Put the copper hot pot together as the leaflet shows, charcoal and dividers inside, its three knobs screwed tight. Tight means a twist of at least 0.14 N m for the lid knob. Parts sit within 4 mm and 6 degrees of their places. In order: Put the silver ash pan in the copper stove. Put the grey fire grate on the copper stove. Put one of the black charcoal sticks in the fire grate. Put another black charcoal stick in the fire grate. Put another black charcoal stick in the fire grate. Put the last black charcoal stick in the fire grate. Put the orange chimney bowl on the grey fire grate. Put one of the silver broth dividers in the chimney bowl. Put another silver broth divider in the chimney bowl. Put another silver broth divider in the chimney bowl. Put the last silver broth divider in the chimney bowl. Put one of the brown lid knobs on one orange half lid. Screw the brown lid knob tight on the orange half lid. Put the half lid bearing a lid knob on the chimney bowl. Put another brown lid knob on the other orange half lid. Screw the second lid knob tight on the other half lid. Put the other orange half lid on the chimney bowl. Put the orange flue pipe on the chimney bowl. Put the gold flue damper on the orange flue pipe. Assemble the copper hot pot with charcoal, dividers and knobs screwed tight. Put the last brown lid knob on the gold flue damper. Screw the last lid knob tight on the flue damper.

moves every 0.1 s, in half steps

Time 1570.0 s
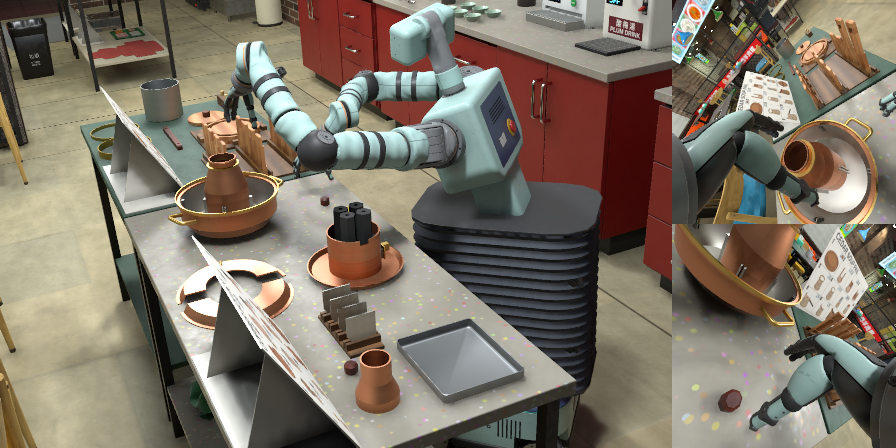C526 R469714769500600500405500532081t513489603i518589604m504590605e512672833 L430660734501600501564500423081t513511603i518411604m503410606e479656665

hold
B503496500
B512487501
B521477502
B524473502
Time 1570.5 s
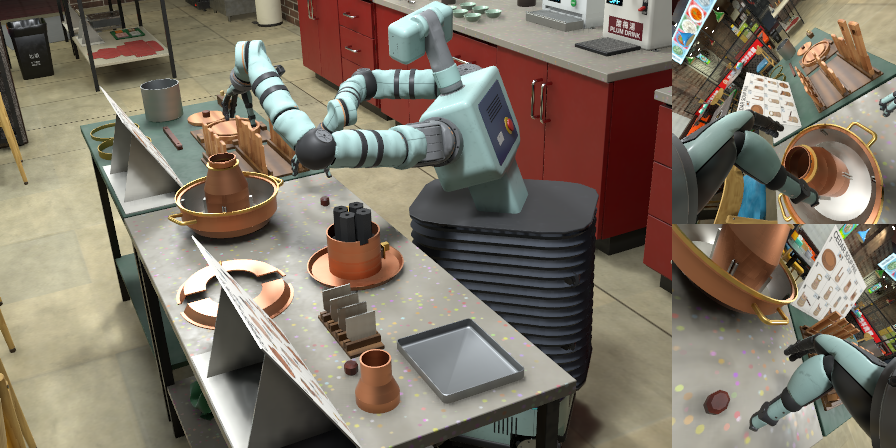C526 R467714774500600500405500532081t513489603i518589604m504590605e509673841 L428660739500600501565501424081t513511603i518411604m503410606e476656672

B521477502
B511488501
hold
hold
hold
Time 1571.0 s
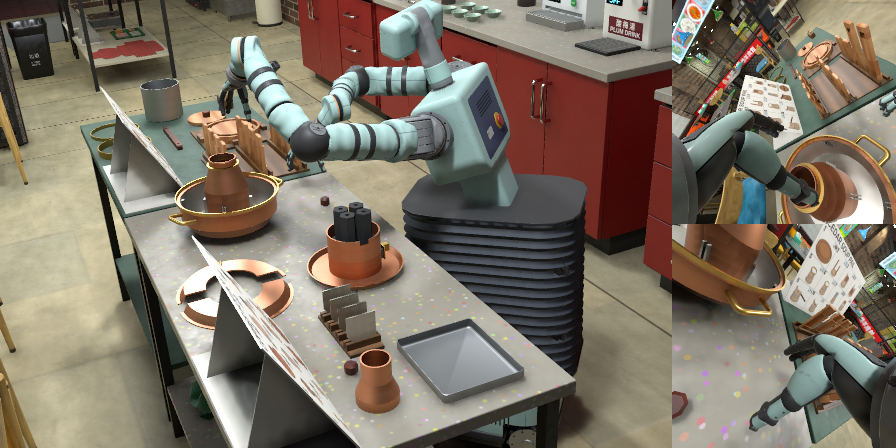C526 R464714783500600500405500532081t513489603i518589604m504590605e506672847 L425660747500600501565500424081t513511603i518411604m503410606e475656679

hold
hold
hold
hold
hold
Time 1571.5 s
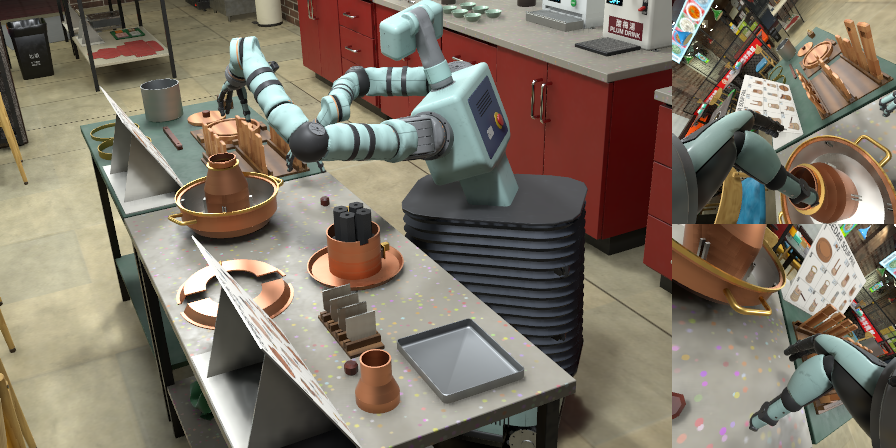C526 R464714783500600500405500532081t513489603i518589604m504590605e506672848 L425660748501600501565500424081t513511603i518411604m503410606e474656679

hold
hold
hold
hold
hold
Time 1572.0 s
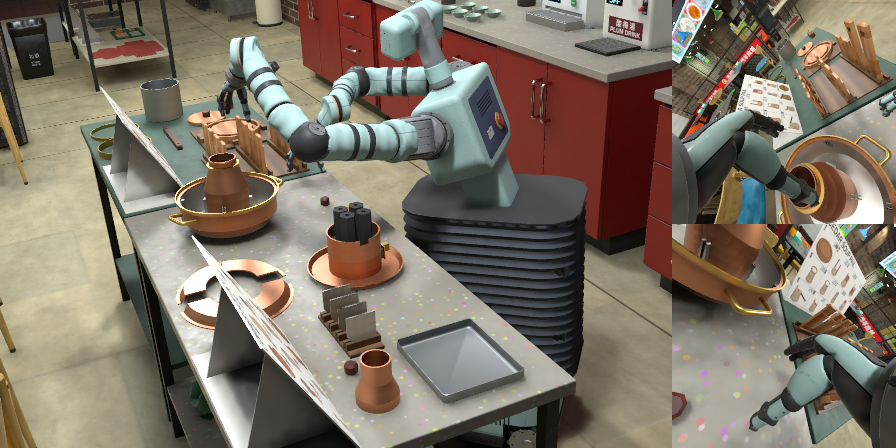C526 R464714783500600500405500532081t513489603i518589604m504590605e506672848 L425660748501600500565500424081t513511603i518411604m503410606e474656679

hold
hold
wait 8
B496504500
B487514499
B478524498
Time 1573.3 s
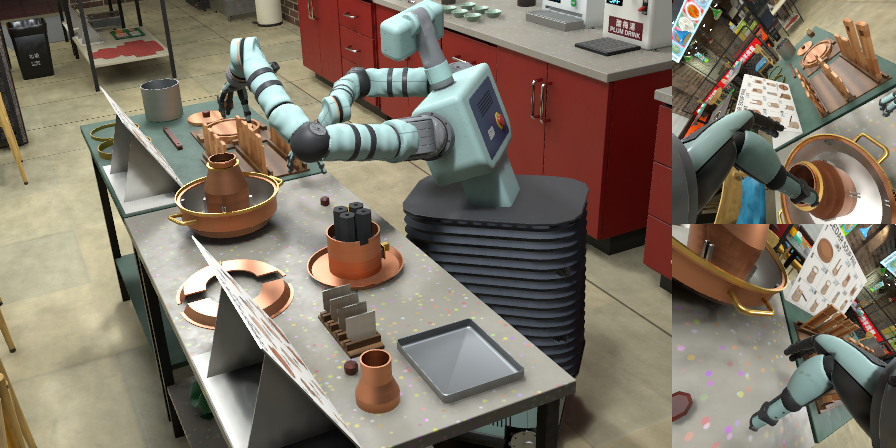C526 R464715781500600499405501532081t513489603i518589604m504590605e507672844 L425661746501600500565499424081t513511603i518411604m503410606e476656676

B475527499
B480522499
B490512499
hold
hold
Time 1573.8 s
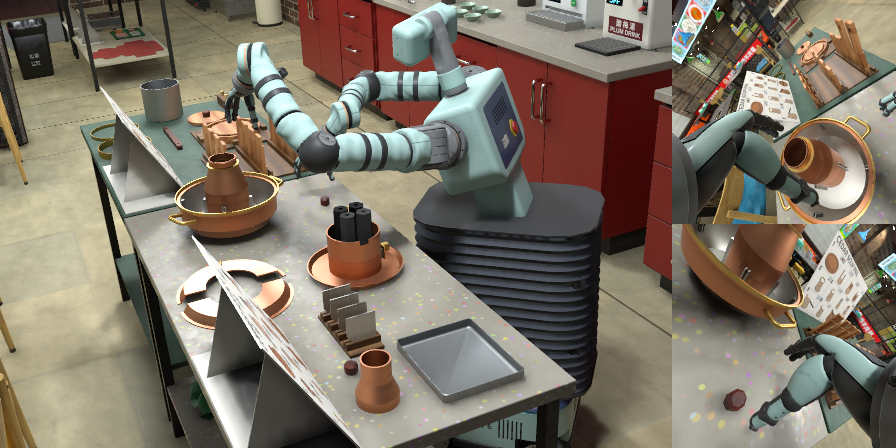C526 R469714768500600500405500532081t513489603i518589604m504590605e512673834 L430660733501600501564500424081t513511603i518411604m503410606e479656665

hold
hold
hold
hold
hold
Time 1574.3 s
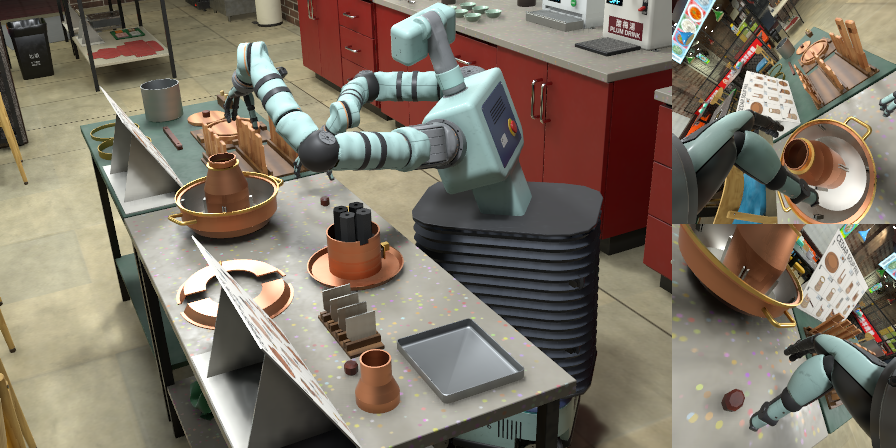C526 R469714768500600500405500532081t513489603i518589604m504590605e512672833 L430660733500600501565500424081t513511603i518411604m503410606e479656665

hold
hold
hold
hold
hold
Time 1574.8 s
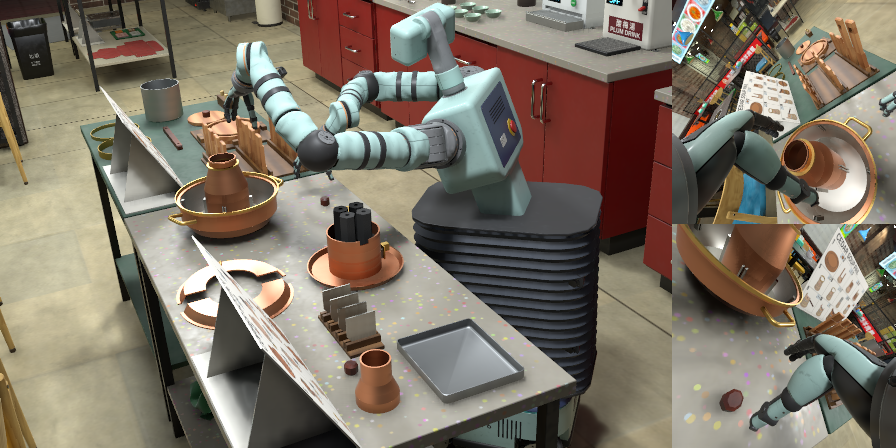C526 R469714768500600500405500532081t513489603i518589604m504590605e512672833 L430660733500600501564500424081t513511603i518411604m503410606e479656665

B501499500
B508491501
B518481501
B524475501
B523476501
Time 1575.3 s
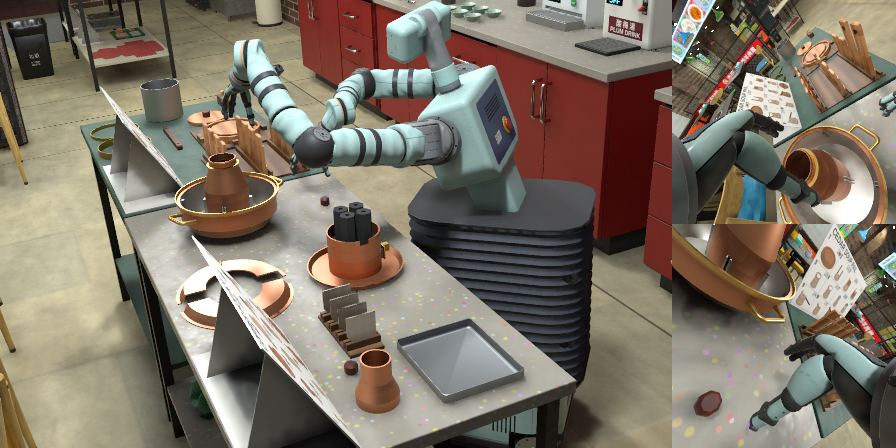C526 R466714777500600500405500532081t513489603i518589604m504590605e508673843 L427660742501600501565500424081t513511603i518411604m503410606e476656674

B516484501
hold
hold
hold
hold
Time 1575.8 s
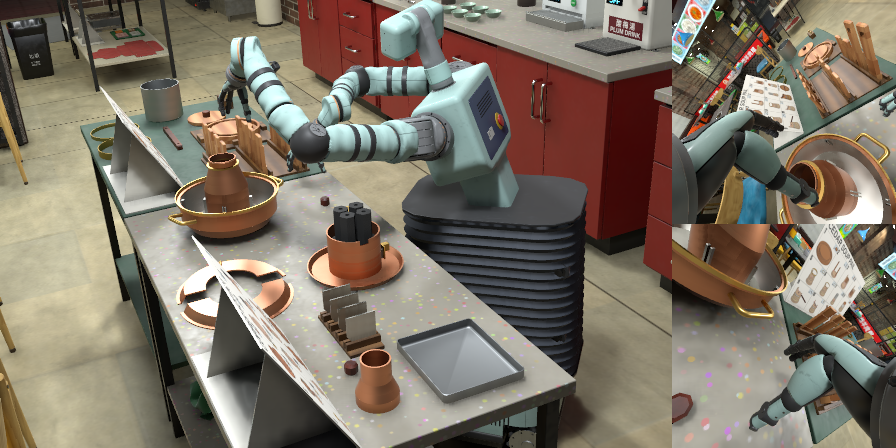C526 R464714781500600500405500532081t513489603i518589604m504590605e506672847 L425660745500600501565501424081t513511603i518411604m503410606e474656678

hold
hold
hold
hold
L504496499
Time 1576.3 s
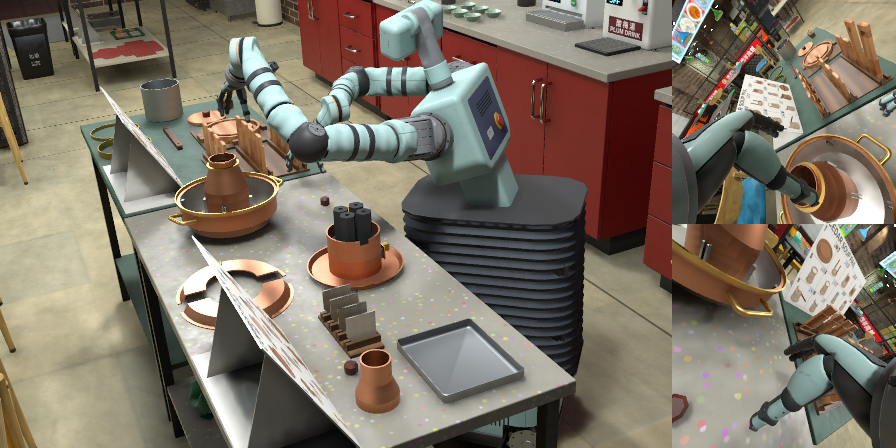C526 R463714782500600500405500532081t513489603i518589604m504590605e506672847 L424660747501600501565500424081t513511603i518411604m503410606e474656678

hold
hold
hold
hold
hold
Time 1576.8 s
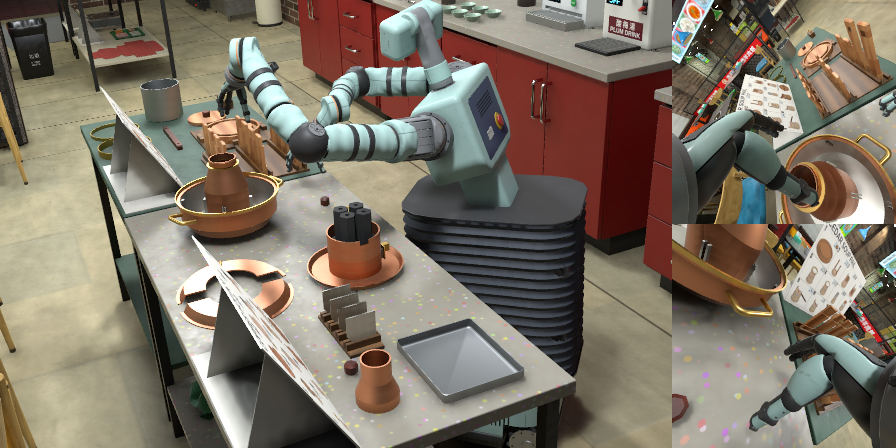C526 R463714782500600500405500532081t513489603i518589604m504590605e506672847 L424660747501600501565500424081t513511603i518411604m503410606e474656679

hold
L503496501
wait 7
B499501500
B493508500
B483518499
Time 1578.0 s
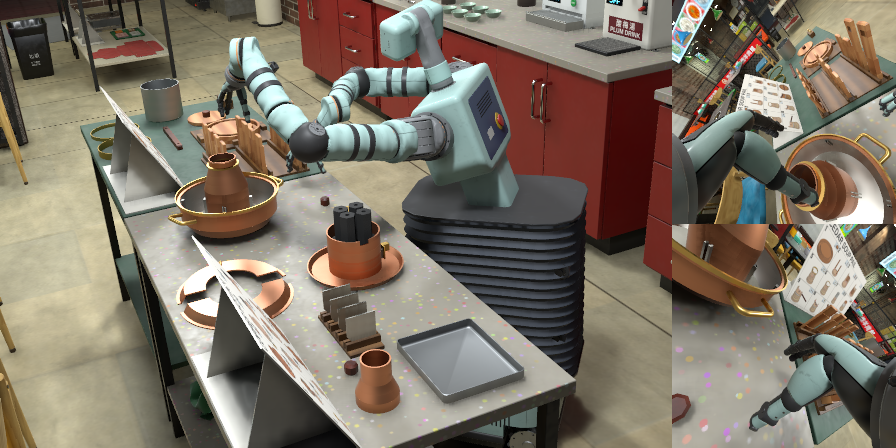C526 R463714782500600500405500532081t513489603i518589604m504590605e506672845 L424660747501600500565500424081t513511603i518411604m503410606e475656677

B477524498
B478523499
B486515500
hold
hold
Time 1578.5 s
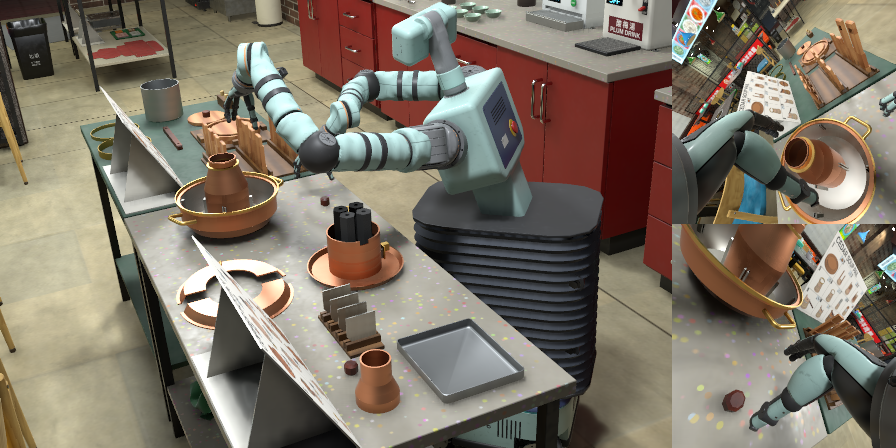C526 R469714768500600501405500532081t513489603i518589604m504590605e511673834 L430660732500600501565501424081t513511603i518411604m503410606e479656666

hold
hold
hold
hold
hold
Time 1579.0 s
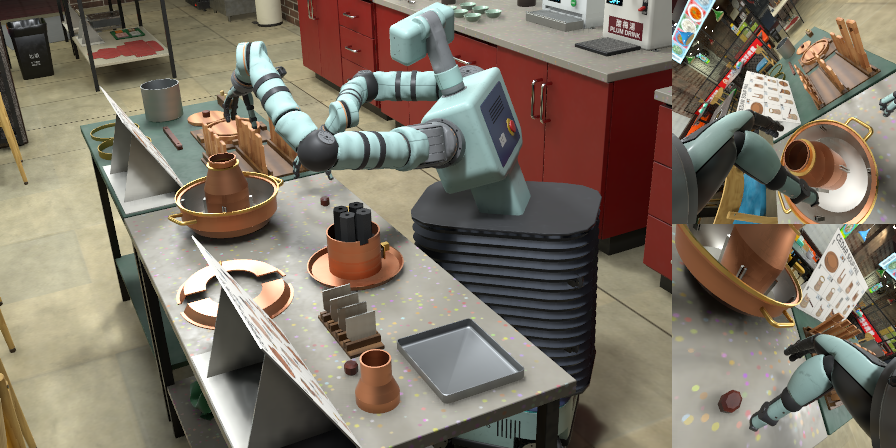C526 R469714768500600500405500532081t513489603i518589604m504590605e511672834 L430660733500600501565500424081t513511603i518411604m503410606e479656665

hold
hold
hold
hold
hold
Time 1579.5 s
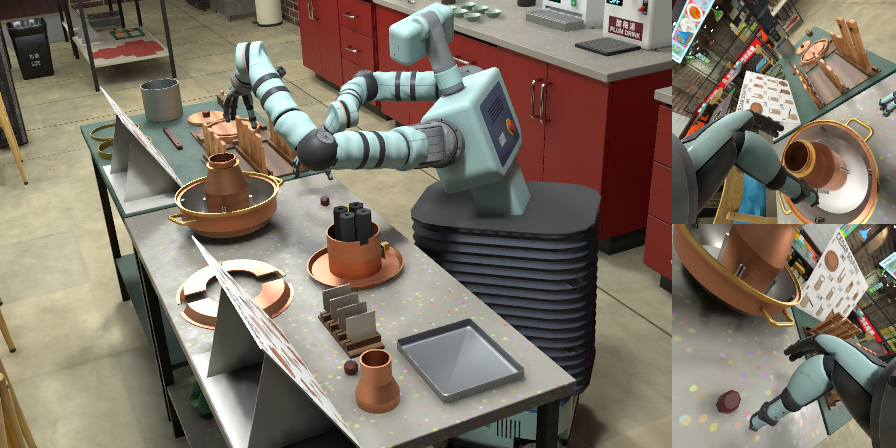C526 R469714769500600500405500532081t513489603i518589604m504590605e511672834 L429660734501600501565500424081t513511603i518411604m503410606e479656665

hold
B505495500
B514485499
B521477499
B522477499
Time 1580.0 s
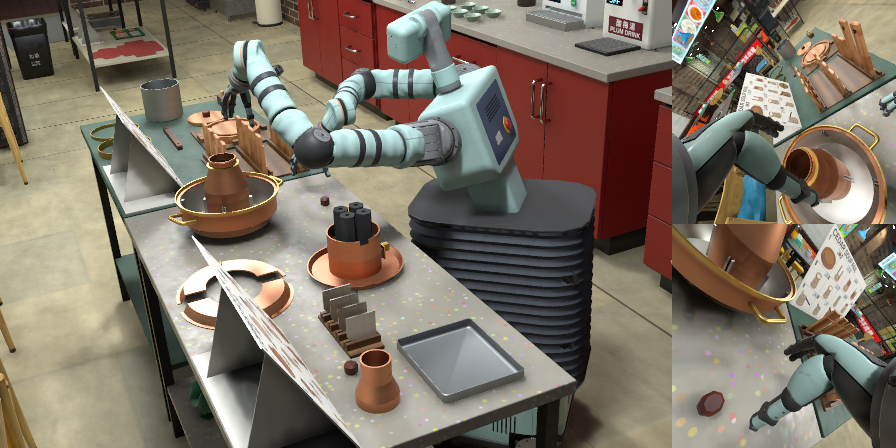C526 R467714774500600501405500532081t513489603i518589604m504590605e509673842 L428660738500600501564501424081t513511603i518411604m503410606e476656674

B516483499
hold
hold
hold
hold
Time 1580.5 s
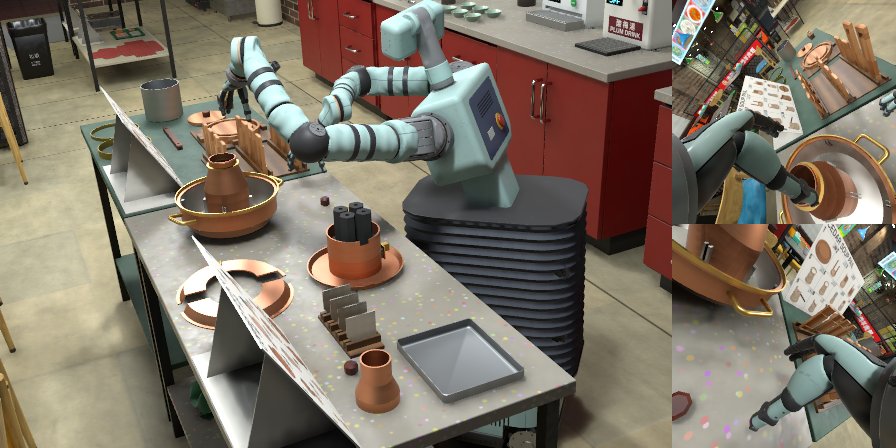C526 R464714781500600500405500532081t513489603i518589604m504590605e506672847 L425659746500600501564501423081t513511603i518411604m503410606e474656678

hold
hold
hold
hold
hold
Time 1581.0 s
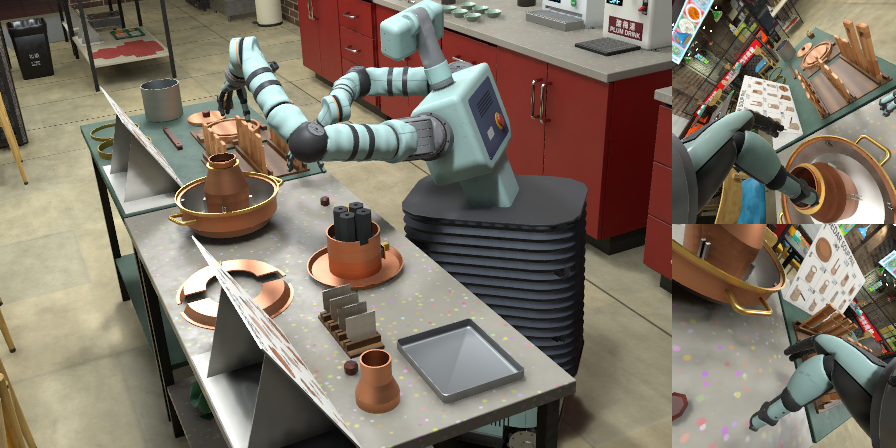C526 R464714782500600500405500532081t513489603i518589604m504590605e506672847 L425660747501600501564500423081t513511603i518411604m503410606e474656679

hold
hold
hold
hold
hold
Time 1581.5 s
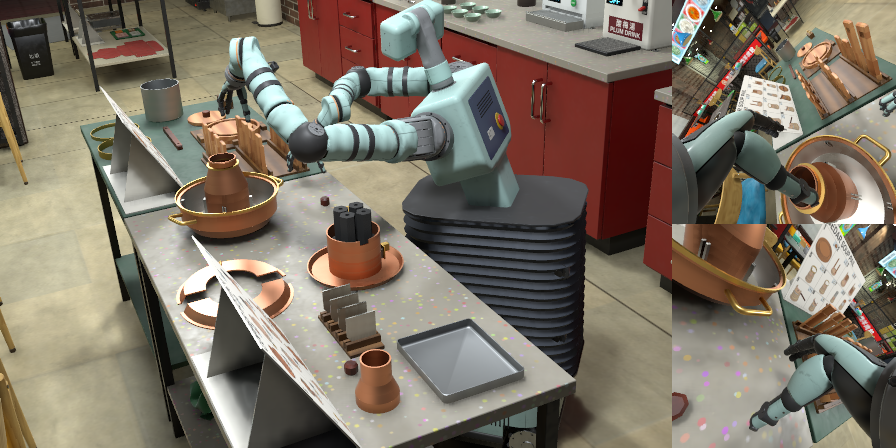C526 R464714782500600500405500533081t513489603i518589604m504590605e507672847 L424660747501600501564500423081t513511603i518411604m503410606e474656679

hold
hold
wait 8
B495504500
B486513501
B478521501
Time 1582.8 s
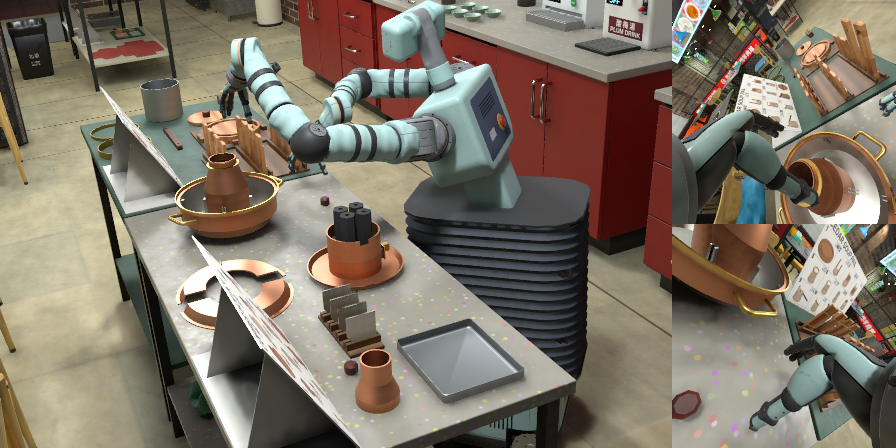C526 R466715778500600499405501532081t513489603i518589604m504590605e508672843 L426660744501600500564499424081t513511603i518411604m503410606e476656675

B475523501
B481518501
hold
hold
hold
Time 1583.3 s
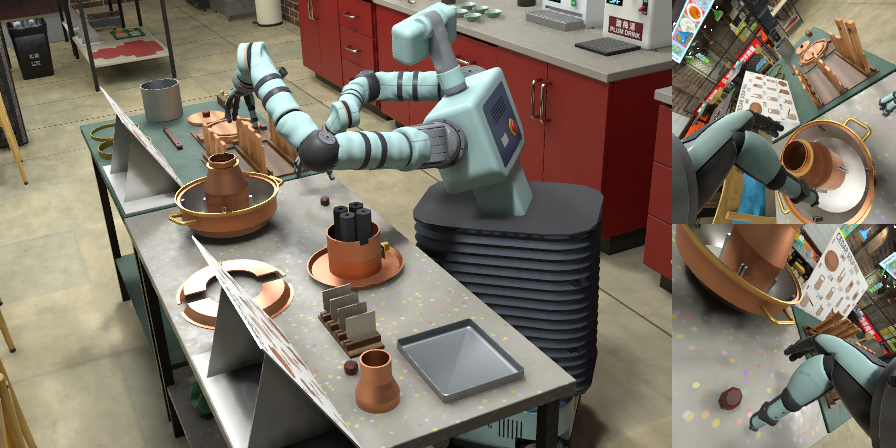C526 R469715770500600500405501532081t513489603i518589604m504590605e512673834 L430661735501600500564499424081t513511603i518411604m503410606e479656666

hold
hold
hold
hold
hold
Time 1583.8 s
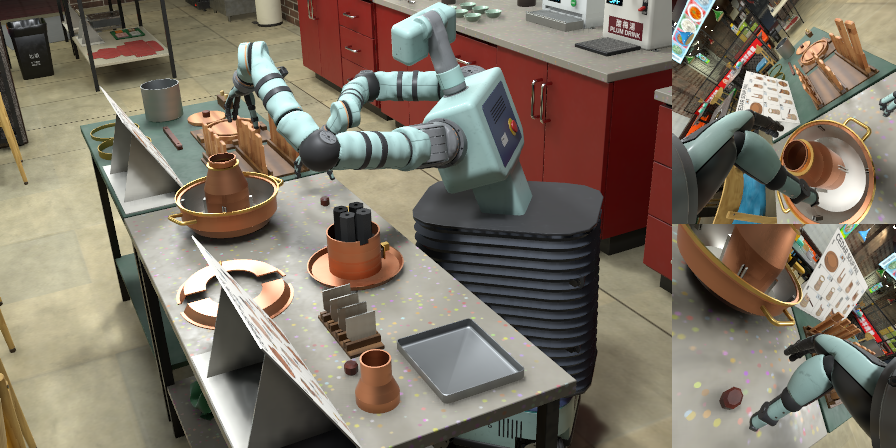C526 R470714769500600500405500532081t513489603i518589604m504590605e512672834 L430660734501600501565500424081t513511603i518411604m503410606e480656665

hold
hold
hold
hold
hold
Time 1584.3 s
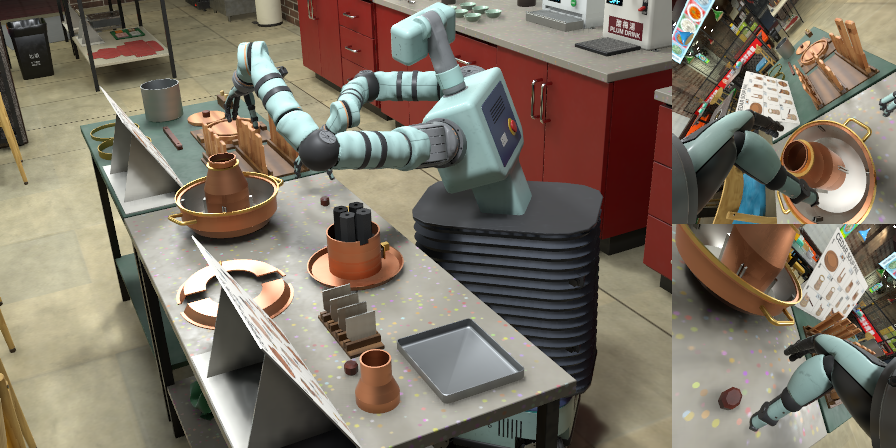C526 R470714769500600500405500532081t513489603i518589604m504590605e512672834 L430660734500600501565500424081t513511603i518411604m503410606e480656665

B504496500
B512487500
B521478500
B524475499
B520479499
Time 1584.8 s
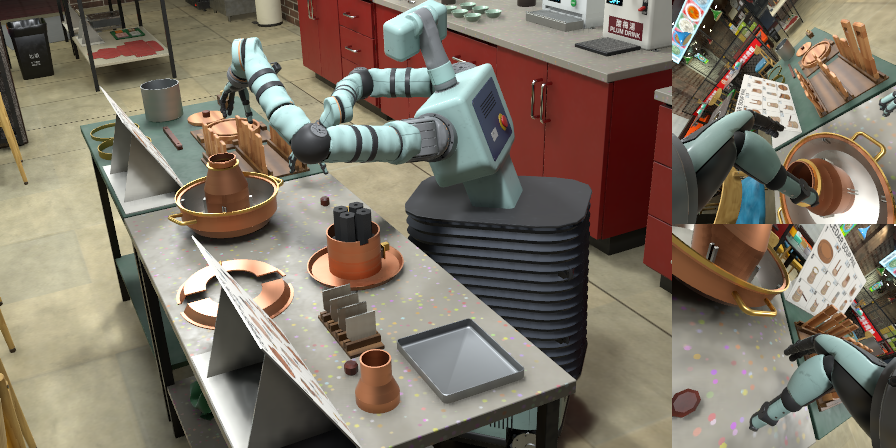C526 R464715783500600499405501532081t513489603i518589604m504590605e508673845 L425661748501600500564499423081t513511603i518411604m503410606e475656677

B510489500
hold
hold
hold
hold
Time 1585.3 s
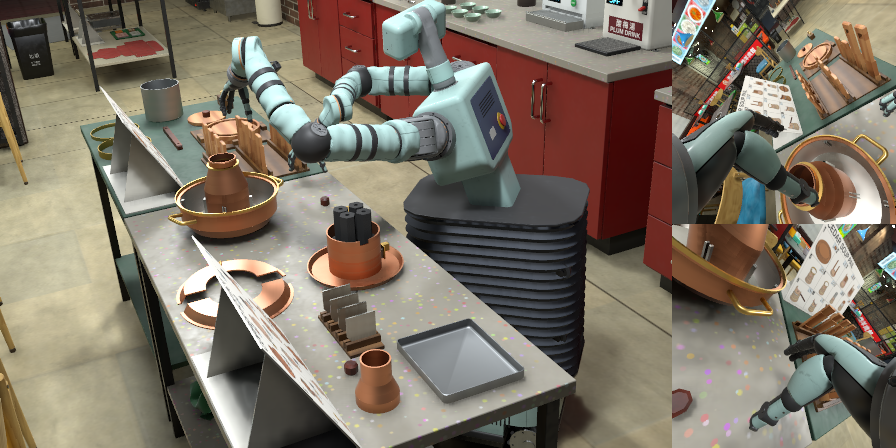C526 R465714782500600500405500532081t513489603i518589604m504590605e507672848 L426660747500600501565501424081t513511603i518411604m503410606e475656679

hold
hold
hold
hold
hold
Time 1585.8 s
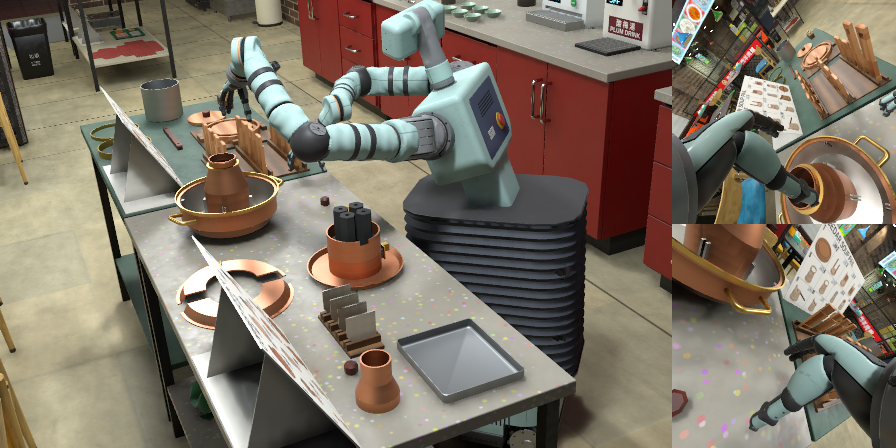C526 R464714783500600500405500532081t513489603i518589604m504590605e507672848 L425660748500600501564500424081t513511603i518411604m503410606e475656679

hold
hold
hold
hold
hold
hold
